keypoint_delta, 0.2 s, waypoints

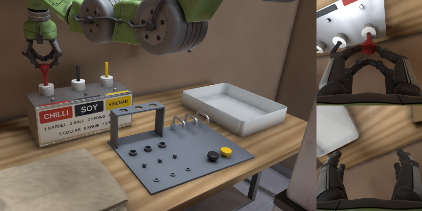R 78 243 1230, 0 100 0, -98 -1 -22, 126, tips 18 -74 147, 18 74 147, -18 74 147, -18 -74 147. L -358 248 897, -11 95 29, -95 -2 -30, 26, tips 17 20 146, 18 -23 145, -18 -5 141, -18 5 141. Base. Camera 501, 3 39 92, 100 -6 0

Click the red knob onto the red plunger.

R497501502500501499500501500 L499508500517500504489499495t501466482i500548472m500528480r500472481 B500500500
